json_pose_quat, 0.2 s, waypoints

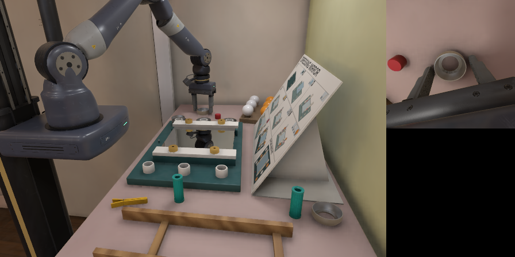R 383 431 21, 0 0 -100, -94 35 0, 67. Base. Camera 558 -658 375, -19 91 -37, 98 18 -5
{"arm": {"position": [0.383, 0.431, 0.021], "rotation": [0.002, -0.571, 0.821, -0.001], "gripper": 0.067}, "base": [0.000, 0.000, 0.000]}

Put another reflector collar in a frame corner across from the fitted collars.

{"arm": {"position": [0.383, 0.431, 0.016], "rotation": [0.002, -0.572, 0.820, -0.002], "gripper": 0.068}, "base": [0.000, 0.000, -0.001]}
